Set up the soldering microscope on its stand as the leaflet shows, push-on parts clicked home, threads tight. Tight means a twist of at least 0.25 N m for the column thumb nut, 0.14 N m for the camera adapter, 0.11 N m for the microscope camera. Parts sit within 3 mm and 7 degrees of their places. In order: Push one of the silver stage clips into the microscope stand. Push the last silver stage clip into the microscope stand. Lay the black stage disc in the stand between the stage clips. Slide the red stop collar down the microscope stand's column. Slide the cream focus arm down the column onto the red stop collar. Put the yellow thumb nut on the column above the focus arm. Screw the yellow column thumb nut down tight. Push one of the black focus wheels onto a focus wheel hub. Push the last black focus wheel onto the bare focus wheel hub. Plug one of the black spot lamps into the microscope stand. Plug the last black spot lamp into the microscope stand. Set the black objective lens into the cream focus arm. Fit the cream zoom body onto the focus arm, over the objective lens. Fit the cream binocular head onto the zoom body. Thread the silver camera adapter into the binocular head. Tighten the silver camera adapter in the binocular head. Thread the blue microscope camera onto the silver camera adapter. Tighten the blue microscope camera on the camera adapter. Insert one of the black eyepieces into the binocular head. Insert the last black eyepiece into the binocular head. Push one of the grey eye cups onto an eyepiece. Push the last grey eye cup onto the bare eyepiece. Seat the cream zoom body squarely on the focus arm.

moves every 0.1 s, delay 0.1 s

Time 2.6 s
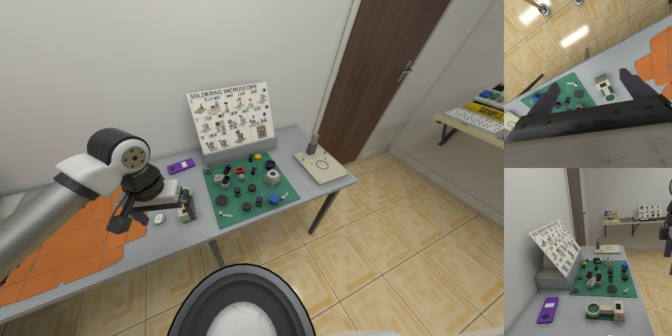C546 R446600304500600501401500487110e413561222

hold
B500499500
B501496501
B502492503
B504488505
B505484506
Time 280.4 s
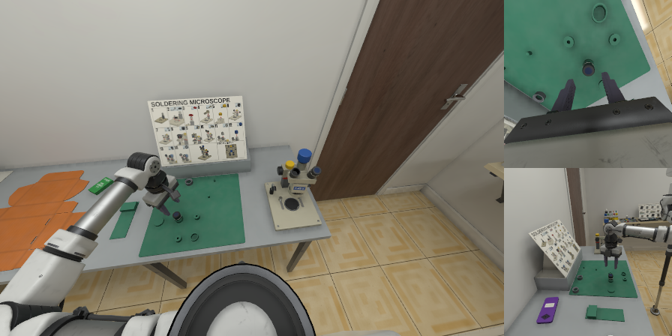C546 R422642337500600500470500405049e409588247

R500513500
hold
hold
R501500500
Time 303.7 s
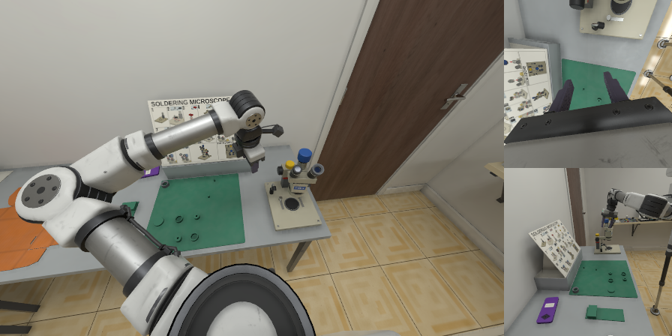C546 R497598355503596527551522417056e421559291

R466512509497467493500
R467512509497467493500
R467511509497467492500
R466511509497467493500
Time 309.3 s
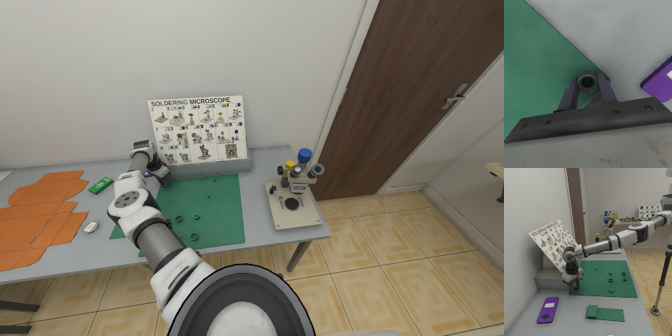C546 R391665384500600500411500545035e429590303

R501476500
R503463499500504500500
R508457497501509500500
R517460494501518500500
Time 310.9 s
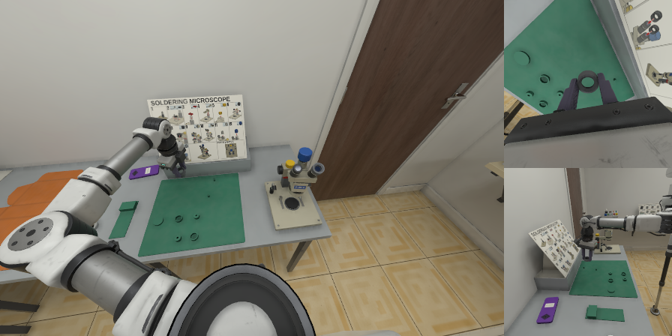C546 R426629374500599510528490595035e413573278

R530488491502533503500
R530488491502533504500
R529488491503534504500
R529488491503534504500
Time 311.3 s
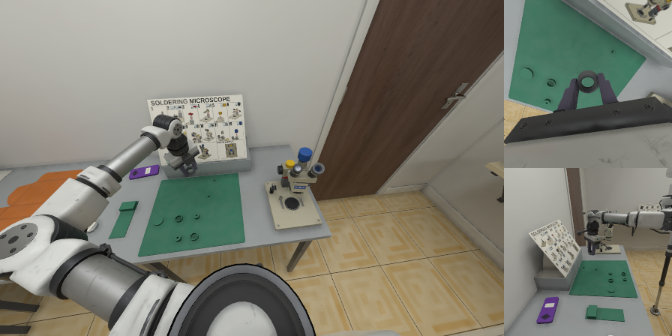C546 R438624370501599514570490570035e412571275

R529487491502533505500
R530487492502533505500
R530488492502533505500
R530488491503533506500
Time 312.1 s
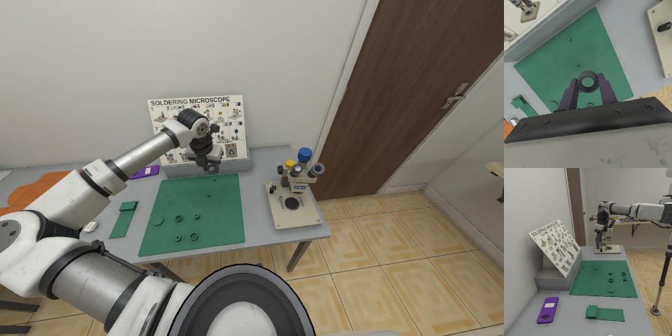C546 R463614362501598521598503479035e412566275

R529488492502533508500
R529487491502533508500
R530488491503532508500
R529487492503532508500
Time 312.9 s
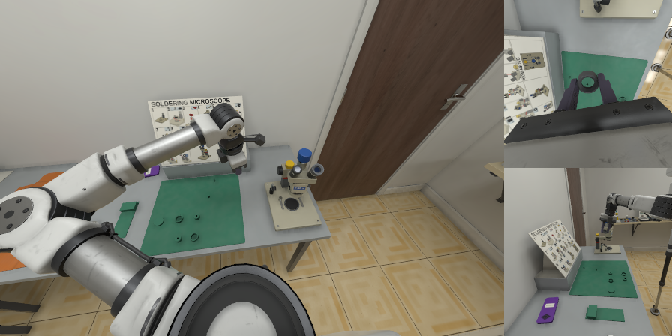C546 R488604355502596529535526410035e416560283

R530487491503532510500
R529488492503532510500
R529488492503532510500
R530488492503532511500
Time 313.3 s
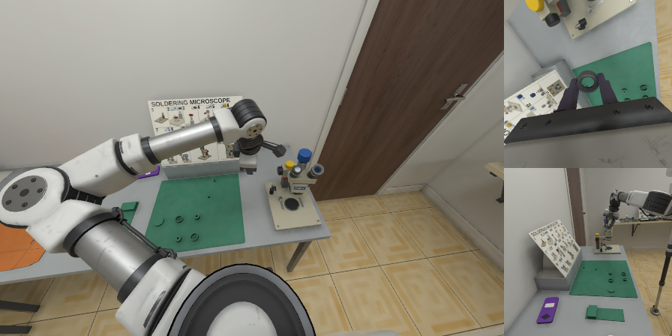C546 R501599352502595532486532406035e421555290

R530487492503532511500
R530487492503532511500
R529487492503532511500e518491519
R529488492503532512500e520491520
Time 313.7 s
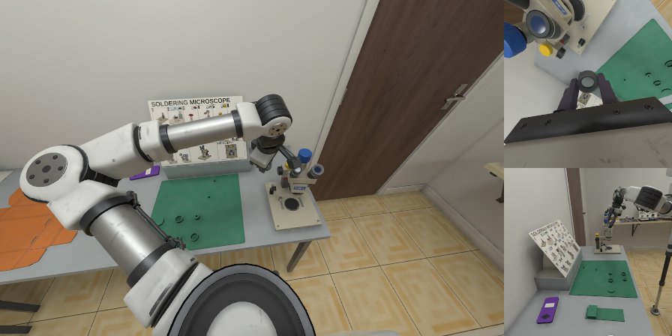C546 R514593348503593536441530426035e427550297

R530488492503531513500e522489521
R530488492503531513500e523487520
R529489492503531512500
R526490492503528512500
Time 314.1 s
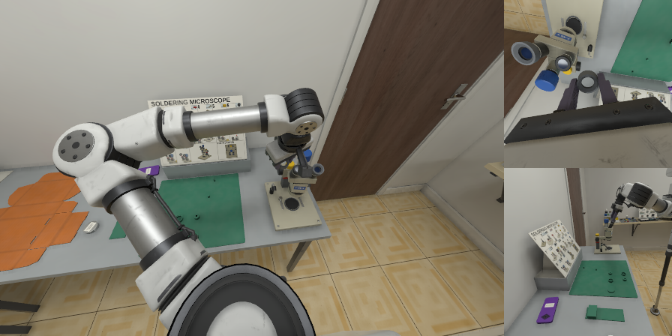C546 R527588345503592539409518462035e436545306

R523493493503525511500
R518499495502520508500
R511507498501514506500
R505514503501508503500
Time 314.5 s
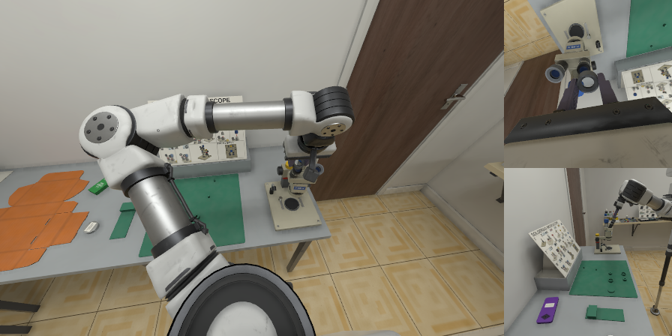C546 R536585342503591542400504498035e444541311

R502518506
R501513504500501500500
hold
R500500500
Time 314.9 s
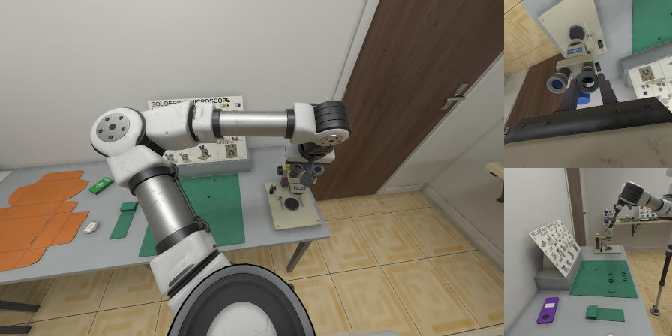C546 R538591343504591542400501506035e446544313

hold
R500500501
R500502502
R500505502
R500506503
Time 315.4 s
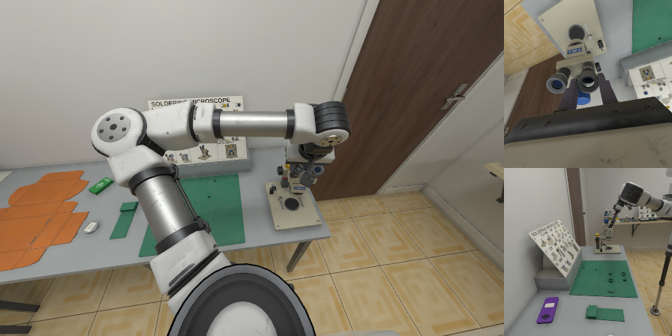C546 R538591344503591542400501506035e446544313

R500506503
R500506503
R500506502
hold
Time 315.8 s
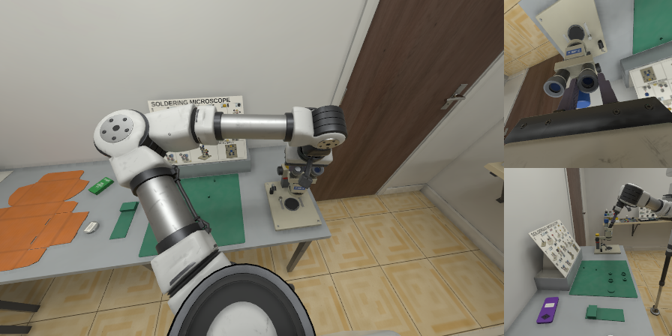C546 R538594345503591542400501506035e446545314

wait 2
R501503501
R501505502
R501506503
R501508503
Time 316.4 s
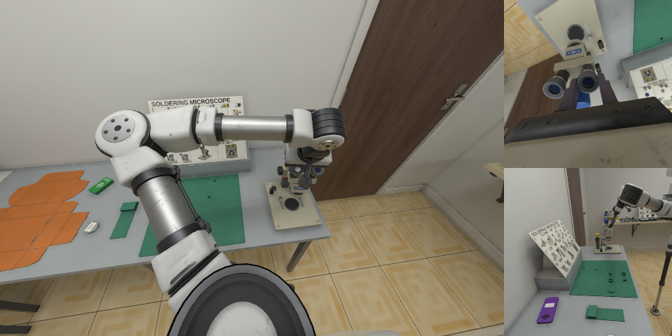C546 R538595345503590542400501506035e446545315

R501509504
R501510504
hold
hold
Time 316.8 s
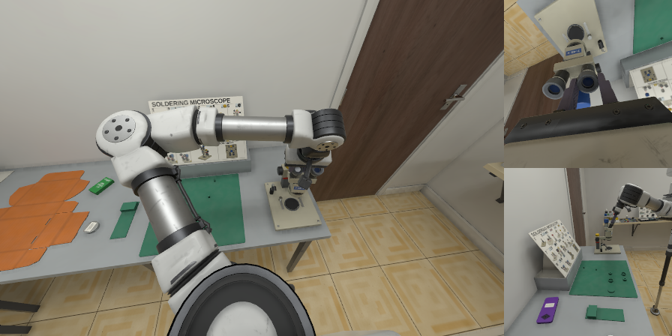C546 R538595346503590543400501506035e446545315

R501508504
R501506503
R501504502
R500502501
R500500500
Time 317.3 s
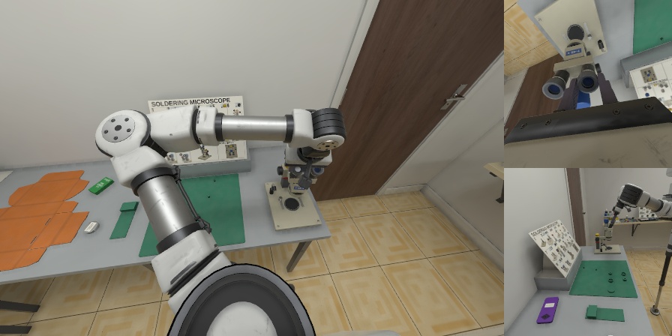C546 R538595345503591542400501506035e446545314

R500498500
R500497499
R500496498
hold
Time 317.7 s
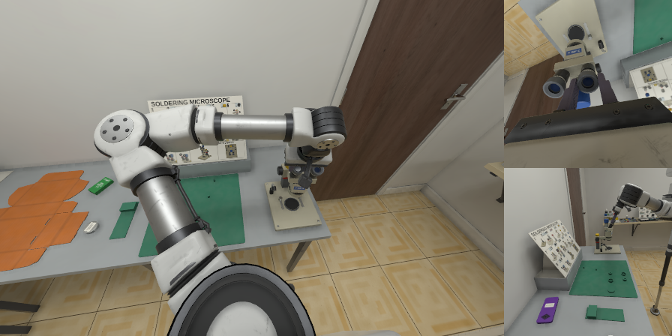C546 R538594345503591542400501506035e446545314

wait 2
R500501501
R500502501
R500503501
R500503501500500500510
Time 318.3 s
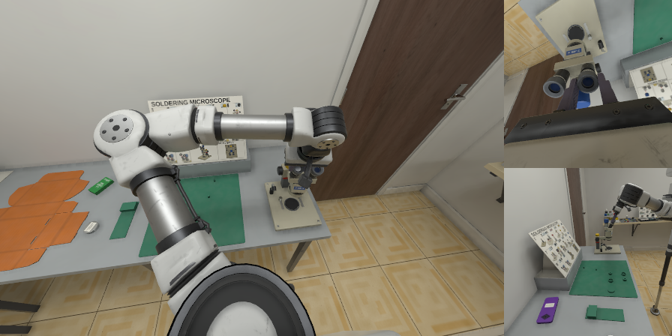C546 R538594345503591542400501506035e446545314

R500502501
hold
hold
hold
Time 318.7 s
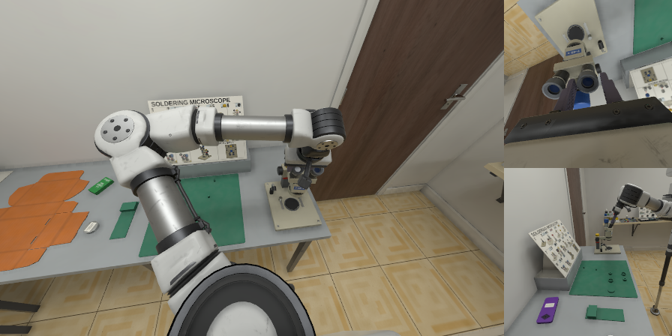C546 R538595345503591542400501506045e446545314

hold
R500490495
R499481492500499498533
R498482494498495491500
R496489499496490483500
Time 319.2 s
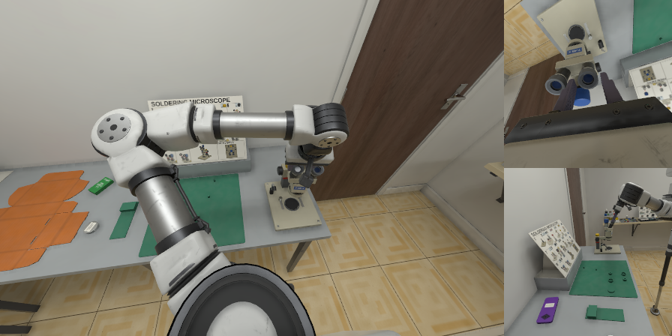C546 R538591343504591542400502505045e445544313

R495498505494486476500
R495503509493484473500
R495506510490484472500e470553484
R495506510488484472500
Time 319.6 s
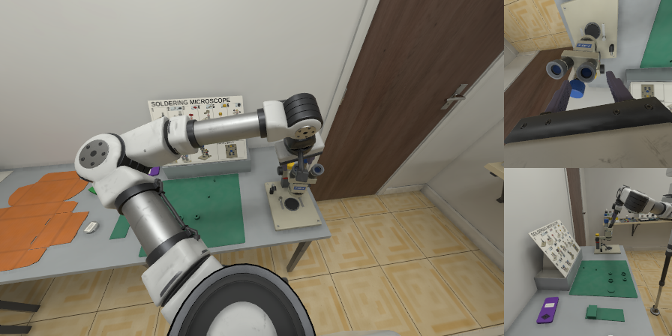C546 R536589345525589538406532486072e434556307

R494507510486485472500
R494506510484486473500
R494507510481487474500
R494507510479488475500
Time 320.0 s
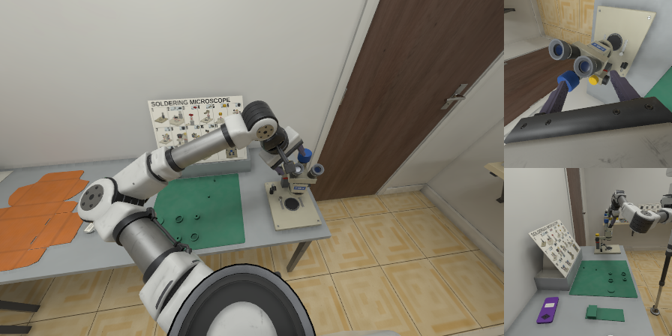C546 R533592349553580529432560458078e425578300

R494508509478489476500
R494510508477490477500
R494512508476491478500
R495514508475492478500
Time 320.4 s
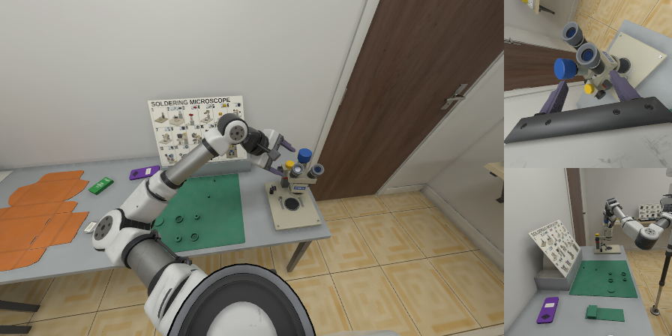C546 R530595353575564516463560429078e423598293

R496519507474493478500
R496524505474494479500
R498534503473496481500
R500541501473498482500
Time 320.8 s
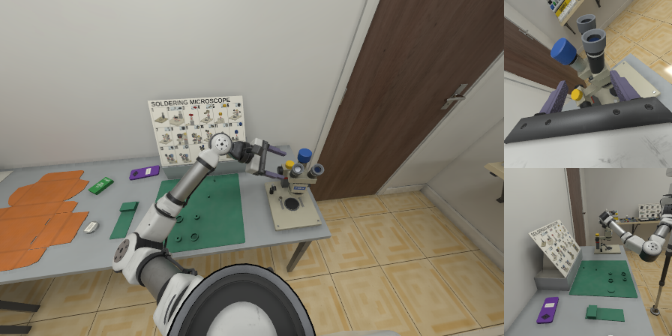C546 R528603356591541504488536408078e428617286

R504542499476500485500
R508536498481501489500
R515523497489501494500
R519512498
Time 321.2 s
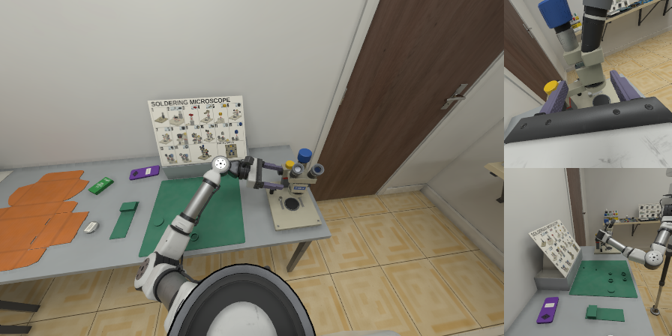C546 R530620356598519495494504400078e436633279

R514504499499500500500
hold
R500499500
hold
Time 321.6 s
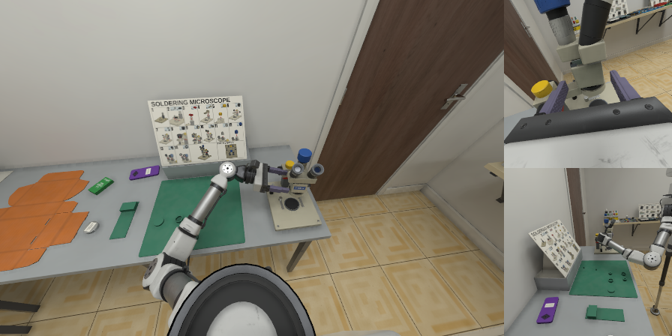C546 R535623355598517494494500400078e439635280

R500500500
hold
R505501500
R514503499
R520505498
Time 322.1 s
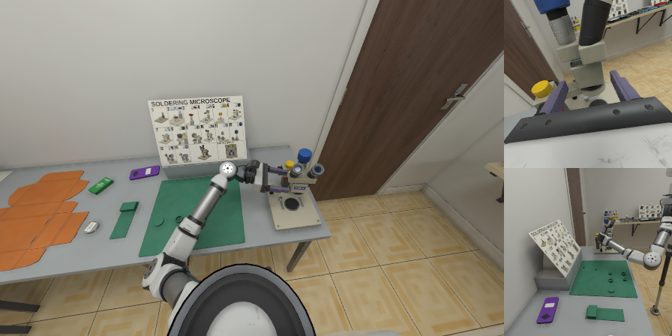C546 R536623355598517494494500400078e439635280

R521505498
R519504498
R518503499
R517503499
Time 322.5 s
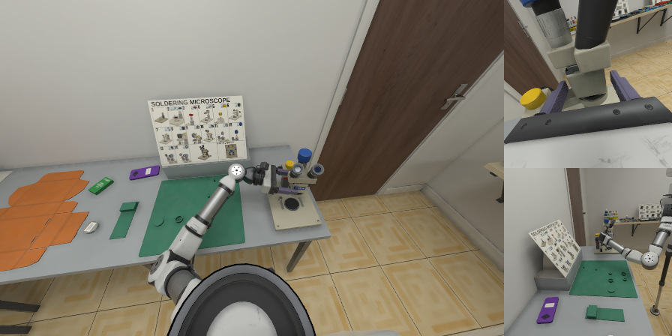C546 R544625354598517494494500400078e442636282

R517503498
R513502498
hold
hold
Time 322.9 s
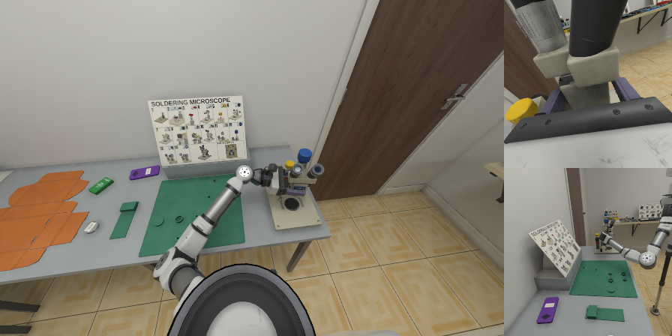C546 R551626354598517494493500400078e444637284

R499500500499500500460
R500500500499500500460
R500501500500500500460
hold
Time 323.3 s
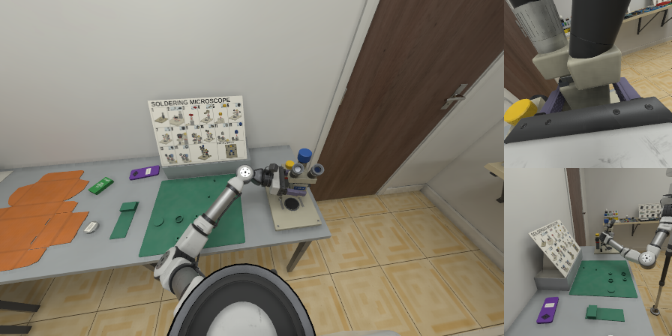C546 R551626354598517494494499400078e444637285

R500500500500500500460
R500500500500500500460
R500500500500500500490
R500500500500500500490
R500500500500500500490
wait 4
R500498500
R500496500500499500500
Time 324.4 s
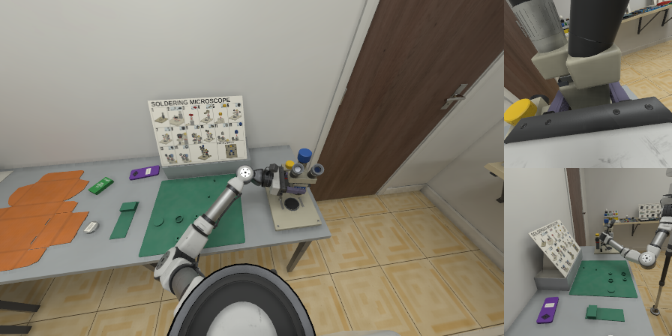C546 R551627354598517494494500400058e444637284

R500495501500495500500
R500494502500491500500
R500495502500488500500
R500496502501489499500
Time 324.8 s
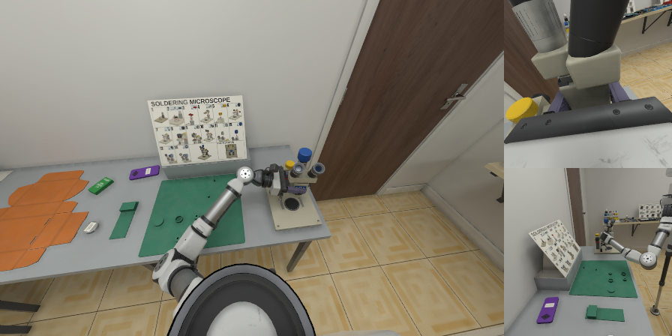C546 R551626354598518500500499400058e443638282

R500499501501492500500
R499500500501496500500
R499501500
R500502500
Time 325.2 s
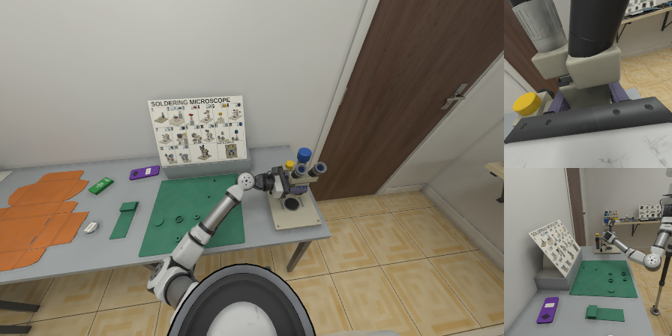C546 R551626355598518512512501401058e441639277

hold
hold
R500502500
R500504500
R501505500500500501500
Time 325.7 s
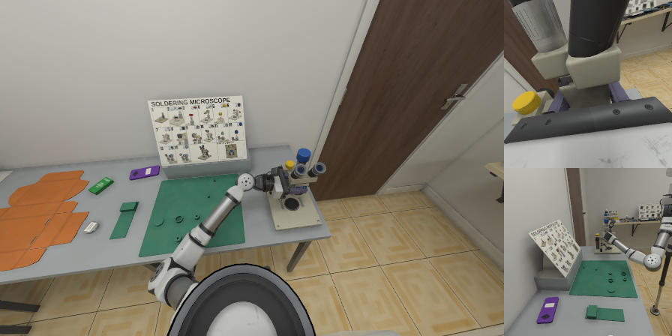C546 R551626355598517512512501401058e442639277

R501507500
R501508500
R501509500
R501509501
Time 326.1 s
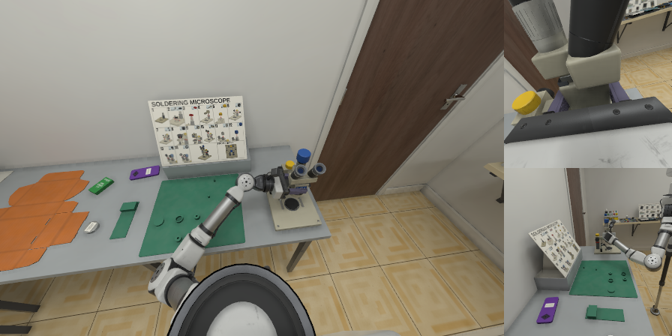C546 R551627355598517512512501401058e442640277

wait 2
R501506501500499501500
R501504501
R500501501500498500500
R500499501500497500500
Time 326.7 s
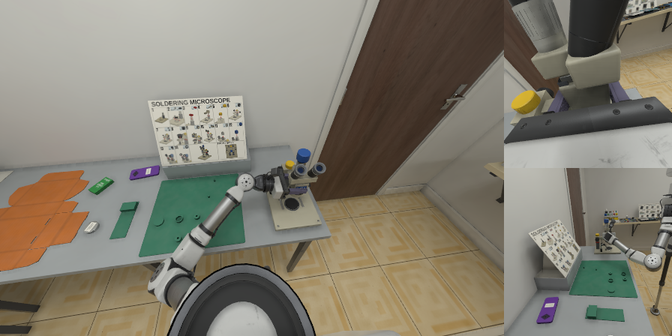C546 R551627355598517512512500401058e442639277

hold
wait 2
R500499501500499500500
R500500500501500500520
hold
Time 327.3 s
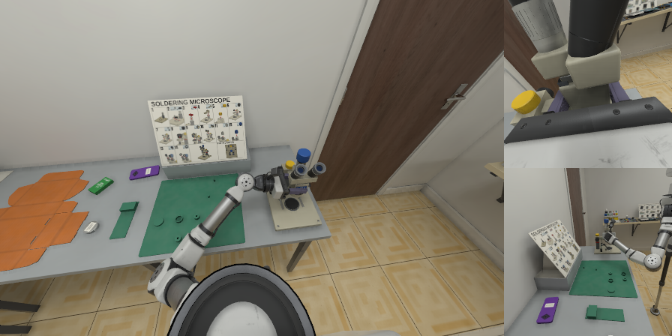C546 R551627355598517512512500401058e442639277

hold
hold
hold
hold
